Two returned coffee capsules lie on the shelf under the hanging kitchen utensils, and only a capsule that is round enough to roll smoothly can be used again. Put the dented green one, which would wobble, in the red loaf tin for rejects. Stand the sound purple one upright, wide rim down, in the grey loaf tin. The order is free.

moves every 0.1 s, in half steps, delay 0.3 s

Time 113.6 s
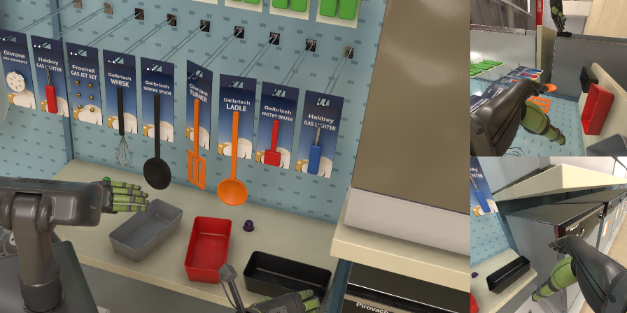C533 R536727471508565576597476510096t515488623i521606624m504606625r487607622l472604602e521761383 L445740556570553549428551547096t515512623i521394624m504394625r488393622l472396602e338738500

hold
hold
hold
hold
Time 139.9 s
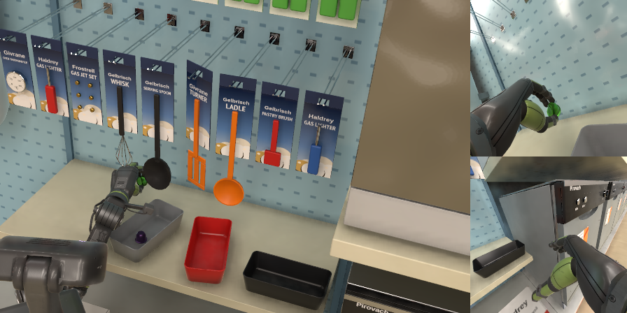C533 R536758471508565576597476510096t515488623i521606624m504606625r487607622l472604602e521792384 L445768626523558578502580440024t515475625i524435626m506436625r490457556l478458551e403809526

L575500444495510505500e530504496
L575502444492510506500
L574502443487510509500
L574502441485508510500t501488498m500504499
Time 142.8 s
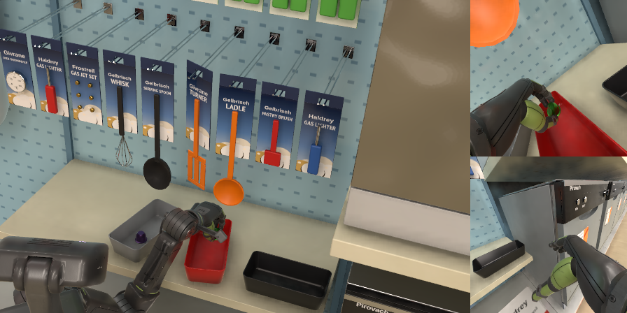C533 R536758471508565576597476510096t515488623i521606624m504606625r487607622l472604602e521792384 L500777579516592535461539417024t516475625i524435625m506436625r490457556l478458551e443803524

L500526500
L501514498
hold
hold
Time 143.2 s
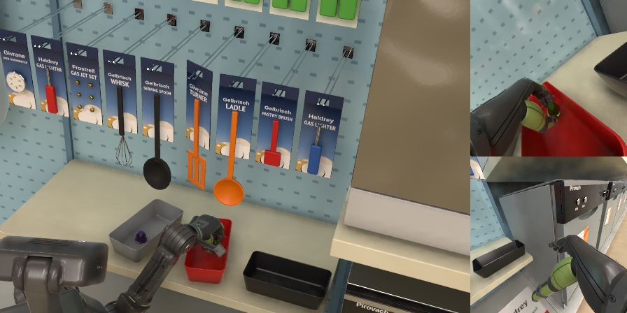C533 R536758471508565576597476510096t515488623i521606624m504606625r487607622l472604602e521792384 L500786579516592535460539417024t516475625i524435625m506436625r490457556l478458551e438807521

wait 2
L500500500t500493499i499505499m500502499
L500498500t500498500i500502500m500501500
L499480496t500501500i500499500m500499500
L498460491502500499500t500503500i500497500m500496500
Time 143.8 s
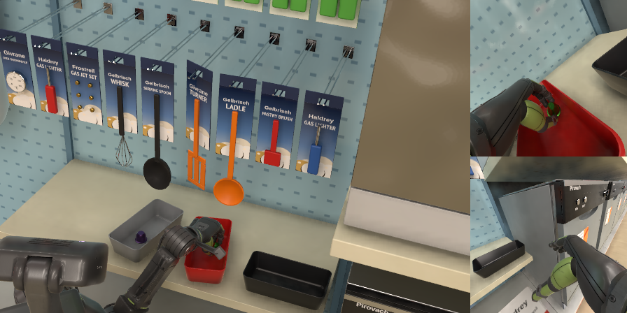C533 R536758471508565576597476510096t515488623i521606624m504606625r487607622l472604602e521792384 L500787579516592535461539417024t516475625i524435625m506436625r490457556l478458551e437808520

L499452481505500495500t500505500i500495500m500494500
L500450469506500493500t500513499i500485500m500484500r500502503l500501501
L500448454508500492500t500510499r500503504l501502505
L499446444508500492500r500502507l500501504
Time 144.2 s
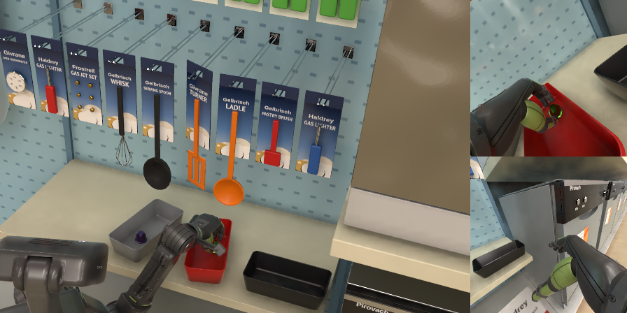C533 R536758471508565576597476510096t515488623i521606624m504606625r487607622l472604602e521792384 L500781577518591537461541417031t515478625i524432626m506433625r490457556l478458551e440806521

L501450428511500491500t500501500m501497500l500501502
L500456415511500491500r500501503l500500502
L500466409511500491500r500500502
L503474407509500490500r500500502e518504472
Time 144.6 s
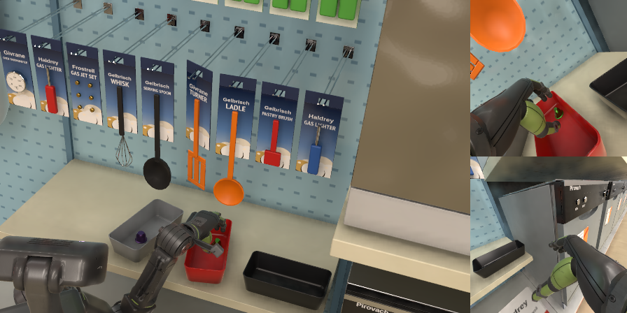C533 R536758471508565576597476510096t515488623i521606624m504606625r487607622l472604602e521792384 L501770566524587543464549421054t515488624i524419626m506419625r490460563l478460555e444805519

L503484414508500492500r500500502l500500502
L503490422508500494500
L502496440r500500501
L501498457503500497500l501500501
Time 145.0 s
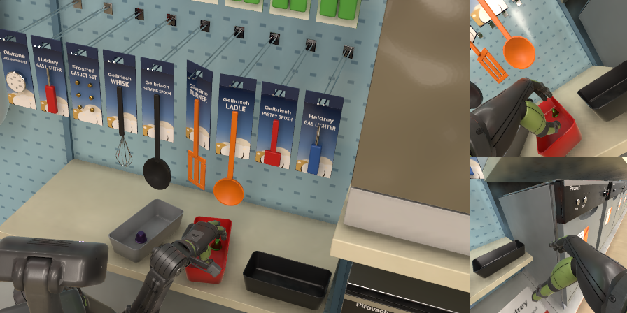C533 R536758471508565576597476510096t515488623i521606624m504606625r487607622l472604602e521792384 L501764548530582549468557424054t515488624i524419626m507419625r490460565l478460557e447806514

L500498477
hold
L500500500l500501501
hold
